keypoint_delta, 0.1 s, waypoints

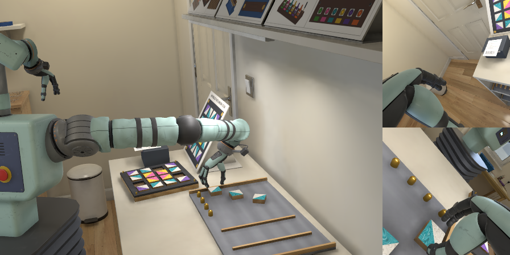R 31 667 1492, 0 100 0, -97 0 -24, 42, tips 13 12 105, 18 66 105, 4 67 105. L -547 338 1645, 0 100 0, -24 0 -97, 81, tips 13 10 103, 18 -89 104, 3 -90 105. Base. Camera 717, -2 29 96, 100 8 0

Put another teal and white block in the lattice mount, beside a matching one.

R499521501505500499496500499t500499500i500502500m500500500 L499500500501501501501500501 B500500500
